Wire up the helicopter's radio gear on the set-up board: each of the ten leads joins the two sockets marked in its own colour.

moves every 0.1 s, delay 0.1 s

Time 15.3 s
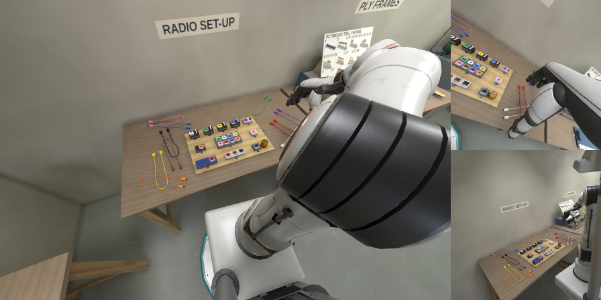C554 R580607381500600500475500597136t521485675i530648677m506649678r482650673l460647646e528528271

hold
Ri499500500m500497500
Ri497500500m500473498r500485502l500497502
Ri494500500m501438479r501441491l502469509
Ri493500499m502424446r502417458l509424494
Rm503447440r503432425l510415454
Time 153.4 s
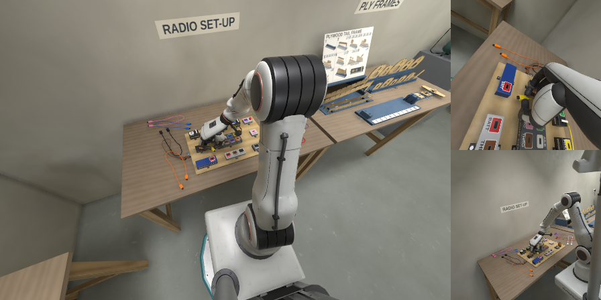C554 R482666378500600497401500488000t524550654i526581656m509562591r486559582l469559574e526536310

hold
R501499499i500497499
hold
hold
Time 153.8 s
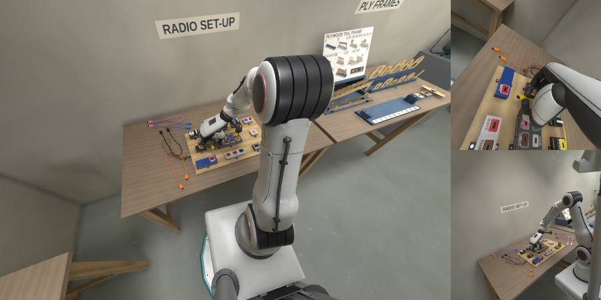C554 R482663378500600497401500488000t524551654i526581656m509564591r486560581l469559574e526535309

R501492499500495500500t500503500
R502485498500488500500
R504485496500479500500t500503499
R505491495499472500500t501503499i501495498m500500499r499501499l500500499
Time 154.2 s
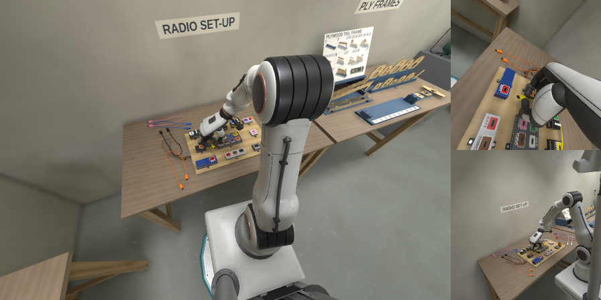C554 R482659378501600497403500475000t524552654i526581656m509564591r486560581l469559574e526536310

R506497494499469500500t501504498
R506502494499469500500t500505498i501494497m500500498
R505511494499471499500i501493497r500501499
R504518495499474499500t500506498i501492496
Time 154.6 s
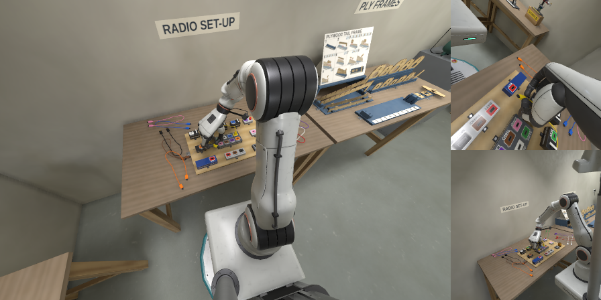C554 R485658376501600498421500439000t525552654i526581657m509564590r485560580l469559573e524539316

R503522496499483500500
R502521498500493500500t501507497i502491495l501501499
R501512498
R501503498
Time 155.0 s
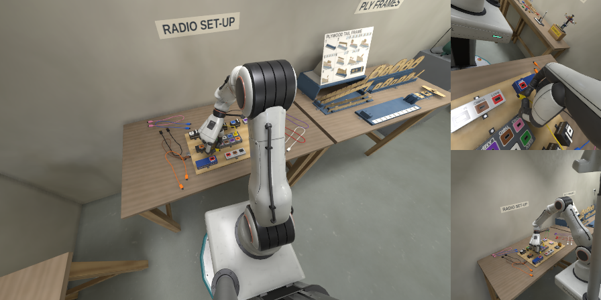C554 R486667375502600498440500420000t525553654i526580657m509564589r486561580l469559573e520544323

hold
Rt500504499i501494496
R501500499t499502500i500495497
R501508499i501495497m500500501r500500501l500499501
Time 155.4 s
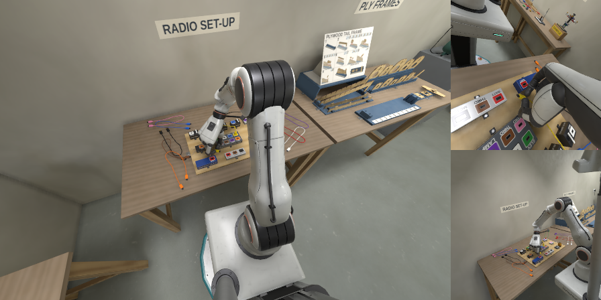C554 R486668374503600498439500420000t525553654i526580657m509564589r486561580l469560572e520544324

R501515499
R501515499m500500502l501499501
R501514498t500504499m500500501
R502514496t501506498m500500499r500500499l501500500
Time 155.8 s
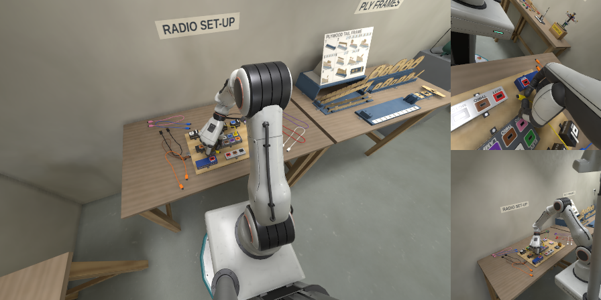C554 R485672375502600497439499421000t525552654i526579656m509564591r486561581l469559573e519546327

R502513495i501495498
R502513495t500506499i501494497l500501499
Rt500507499i501493497
Ri502492496
